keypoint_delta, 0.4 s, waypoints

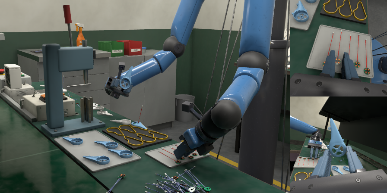R -77 252 1192, 25 -23 -94, -89 -43 -13, 39. L 114 402 941, -41 71 57, 81 0 59, 20. Base. Camera 426, 0 24 97, 100 -1 0

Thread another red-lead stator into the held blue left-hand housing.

R500501500464483495534516505 L500501500496500497503499502 B500500500
